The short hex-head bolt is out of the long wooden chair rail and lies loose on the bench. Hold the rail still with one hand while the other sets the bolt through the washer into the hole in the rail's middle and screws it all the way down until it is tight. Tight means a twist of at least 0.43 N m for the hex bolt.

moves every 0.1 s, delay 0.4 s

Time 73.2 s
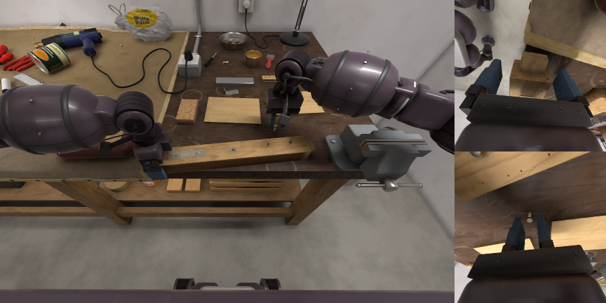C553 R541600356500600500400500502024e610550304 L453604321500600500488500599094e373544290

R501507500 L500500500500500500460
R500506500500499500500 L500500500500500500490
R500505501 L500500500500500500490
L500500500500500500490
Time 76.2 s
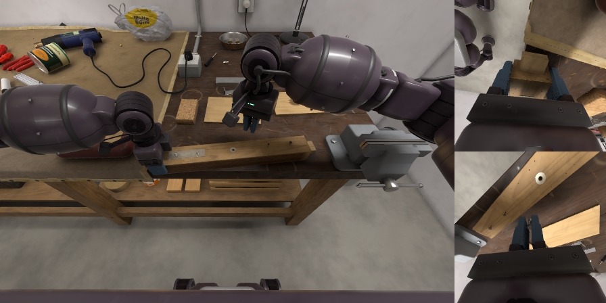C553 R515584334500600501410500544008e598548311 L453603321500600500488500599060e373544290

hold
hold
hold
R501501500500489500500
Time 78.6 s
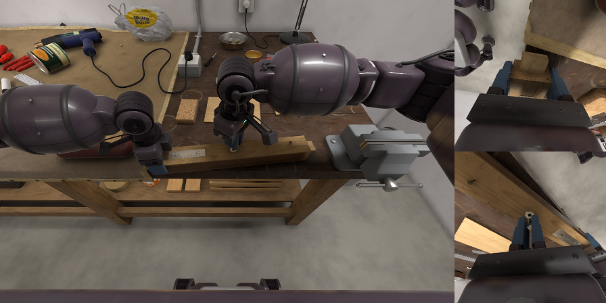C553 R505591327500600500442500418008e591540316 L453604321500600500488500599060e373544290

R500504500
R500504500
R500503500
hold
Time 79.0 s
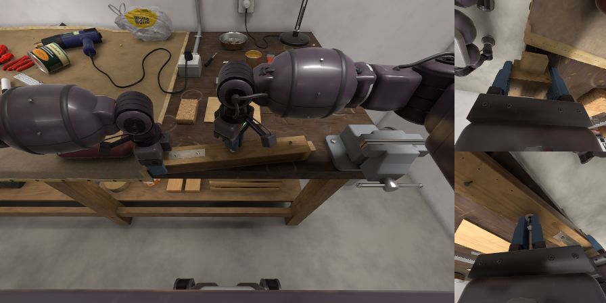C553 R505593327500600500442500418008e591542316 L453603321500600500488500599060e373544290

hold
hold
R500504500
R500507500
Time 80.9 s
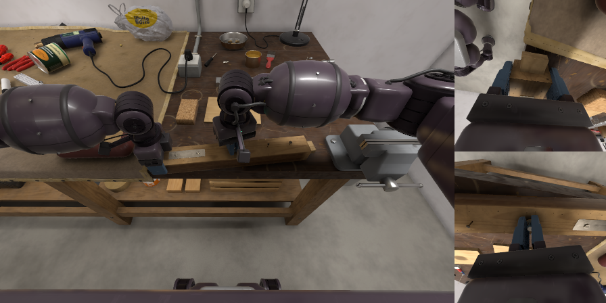C553 R505597327500600500403500476008e591548314 L453603321500600500488500599060e373544290

R500500501500561500500
R500499500500561500500 L500500500
R500499500500561500500e495521491
R500500500500561500500
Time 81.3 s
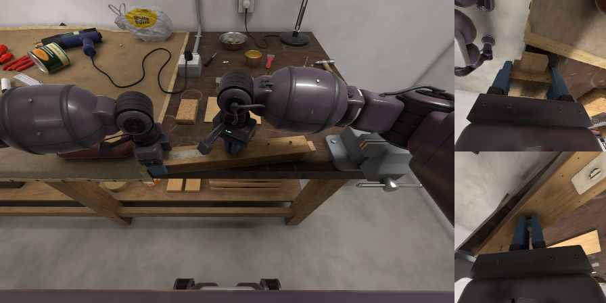C553 R505597327500600500418500558008e590555311 L453604321500600500488500599060e373544290

R501499500500501500500 L501500500500500500500
hold
hold
hold
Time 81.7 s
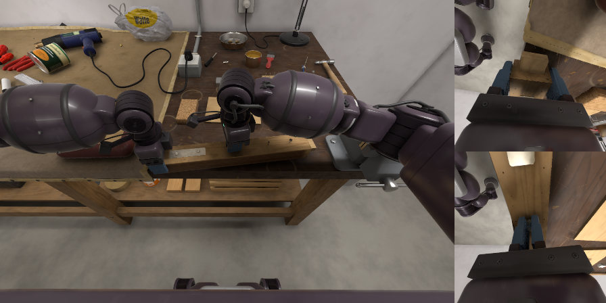C553 R505597328500600501478499598008e589561309 L453603322500600501487499599060e373544290

hold
R501500501
Re501492503
Re502488505
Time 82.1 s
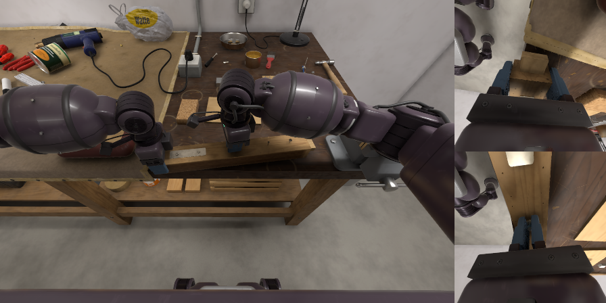C553 R505597328500600501479499598008e590561309 L453604322501600500486500599060e374545291

R501500501e500502499
hold
Re500501498
Re503484506
Re505470511
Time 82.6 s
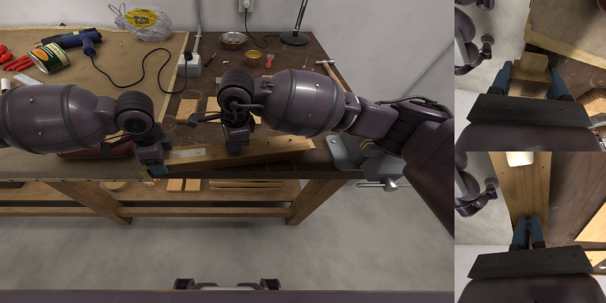C553 R505597328500600500479500598008e590559310 L453603321500600500486500599060e373544290

Re504463513
Re502463512
R500501499e500463511
Re498463510
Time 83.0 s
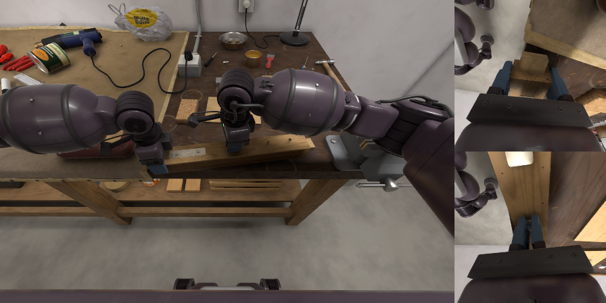C553 R505597328500600501479499598008e590555312 L453603321500600500485500599060e373544290

Re496463509
Re494464508
Re492464508
Re491464507
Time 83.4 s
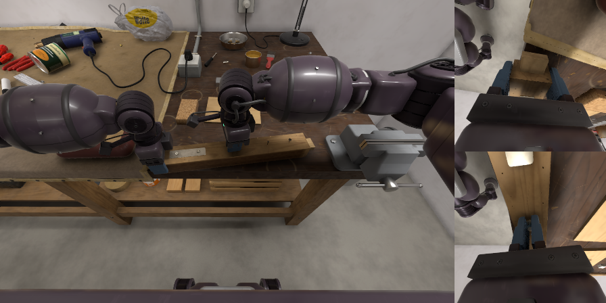C553 R505597328500600501479499598008e591543315 L453603321500600500485500599060e374544290

Re490469505
hold
hold
hold
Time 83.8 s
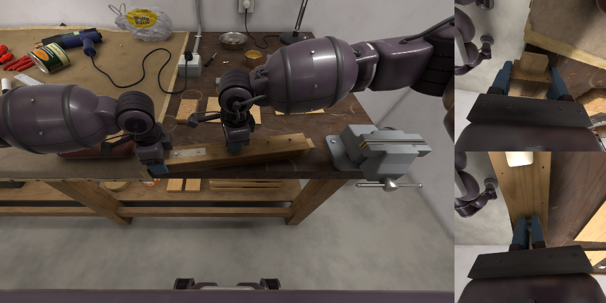C553 R505597328500600501479499598008e589528319 L453604321500600500485500599060e374544290

hold
R500500499500523500500
R500500499500545500500e500503500
R500500499499556500500
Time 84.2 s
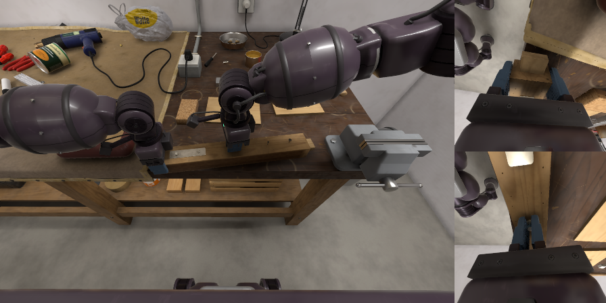C553 R505597328500600501479499598008e586520320 L453604321500600500486500599060e374544290

R499500499499556500500
R499500498500556500500
R499500498500556500500
R499500498500557500500e501505499
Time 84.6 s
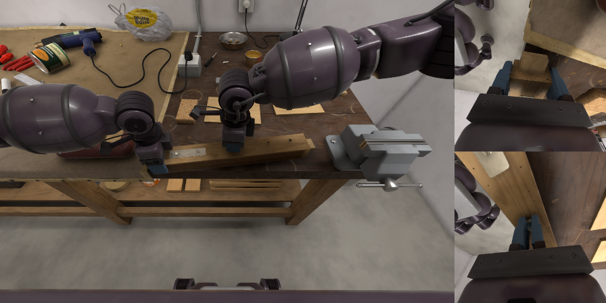C553 R505597328500600501518499598008e587521320 L453603321500600500486500599060e373544290

R499500499500557500500
R499500499500557500500
R499500498500556500500
R499500498500556500500e501506499
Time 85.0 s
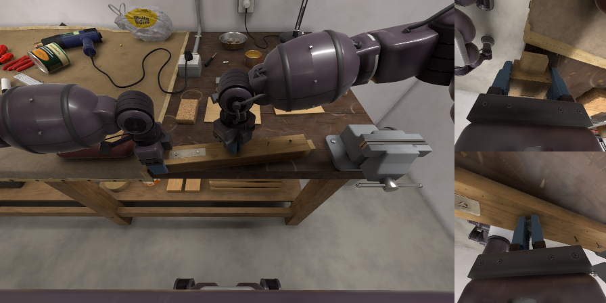C553 R505597328500600500583500555008e588523320 L453603321500600500487500599060e373544290

R499500498500556500500
R499499498500557500500
R499500499500553500510
R499500499500535500508
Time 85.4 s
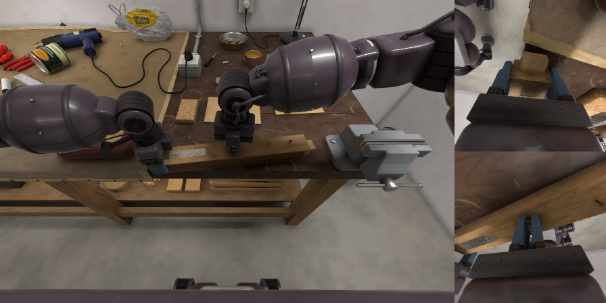C553 R505597328500600500598500478008e588526319 L453604321500600500487500599060e373544290

hold
hold
hold
hold
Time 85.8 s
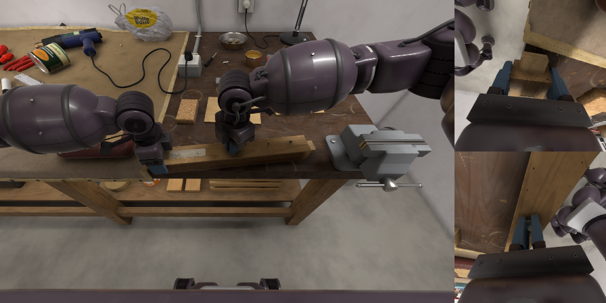C553 R505597327501600500553500415009e589530319 L453604321500600500487500599060e373544290

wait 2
R500499500500477501500e499494501
R500499500500454501500
R500499500500442500500
R500500500500442500500
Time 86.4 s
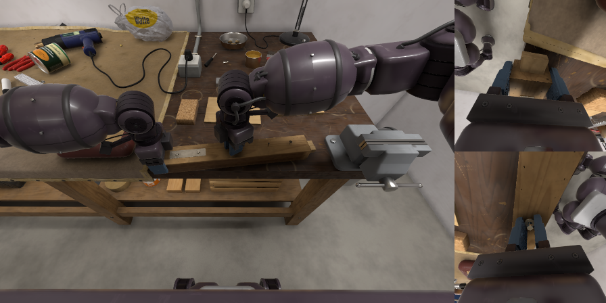C553 R505597327501600500552500414016e589530319 L453604321500600500487500599060e374544291

R500500500500442500500e497490502
R501499500500441500500 L500498500
R500498500500441500500
R500500500500441500500
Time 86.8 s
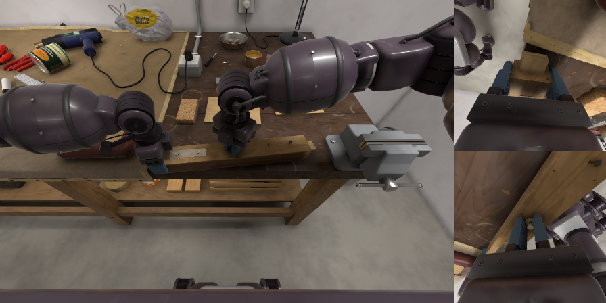C553 R505597327500600500592500460016e588527319 L453604321500600500487500599060e374544291

R500500500500441500500e497492501
R500499500500441500500
R500499500500442500500
R501500500500442500500
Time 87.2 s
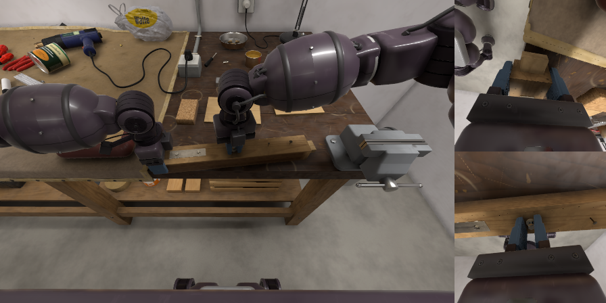C553 R505597327500600500595500531016e588524320 L453603321500600500487500599060e374544291

R500499500500441500500e498492501
R500499500500441500500
R500499500500442500500
R500500500500442500500
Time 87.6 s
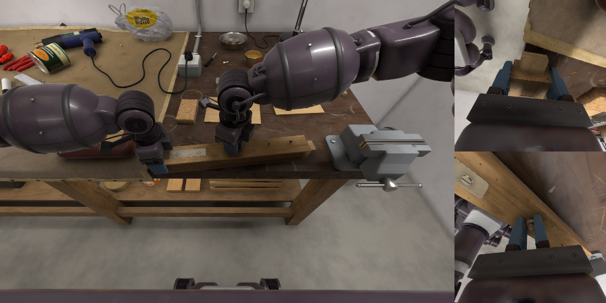C553 R505597327500600500541500591016e587522320 L453604321500600500487500599060e374544291

R500499500500441500500e498493501
R500499499500441500500
R500499500500441500500
R500500500499442500500e498494500
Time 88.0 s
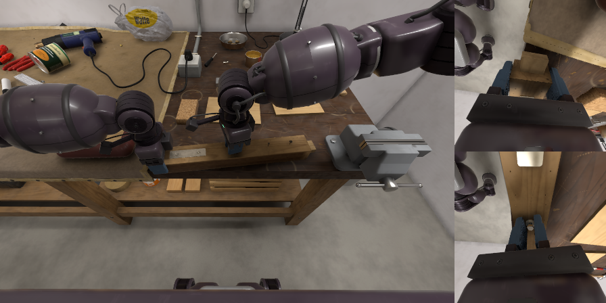C553 R505596327500600500460500592016e586519320 L453603321500600500487500599060e374544291

R500500500500442500500
R500499500500441500500
R501500500500441499500
R500499501500441500500e497494501
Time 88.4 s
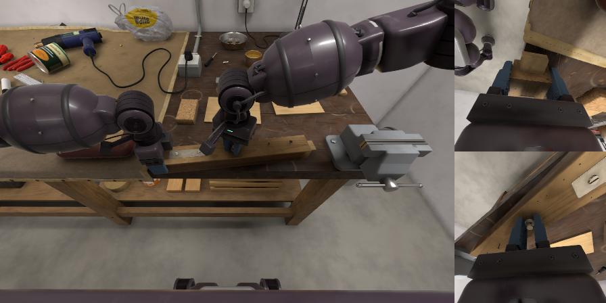C553 R505596327500600500403500522016e585516320 L453603321500600500487500599060e373544290

R500499500500443500483
R500499499500460500500
R500500499500482500500
hold
